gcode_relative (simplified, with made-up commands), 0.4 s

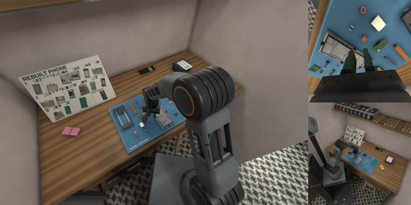R 394 256 73, 1 0 -100, -2 100 0, 22. Base. Head 10 53. Camera 13 179 696, 60 10 -80, 17 -99 0

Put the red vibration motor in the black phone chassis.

G91 G1 X-63.4 Y19.1 Z-11.2 A-0.1 B-0.1 C30.9 S22.1
